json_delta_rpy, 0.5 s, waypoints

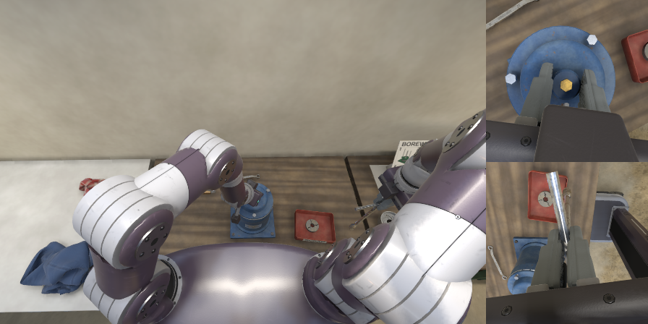R 269 -396 446, 0 0 -100, -98 -21 0, 9. L 397 -50 260, 43 -30 -85, -57 -82 0, 31. Base. Camera 11 -3 1061, 55 -1 -84, -1 -100 0

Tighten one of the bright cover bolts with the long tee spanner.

{"right": {"position": {"x": 40.6, "y": 47.2, "z": 1.6}, "rotation": {"roll": -0.3, "pitch": 0.0, "yaw": -0.7}, "grip": 0.00}, "left": {"position": {"x": -4.1, "y": 2.8, "z": 16.1}, "rotation": {"roll": 0.0, "pitch": -0.2, "yaw": 0.3}, "grip": 0.58}, "base": {"forward": 0.1, "left": -0.1, "turn_left": 0.0}}
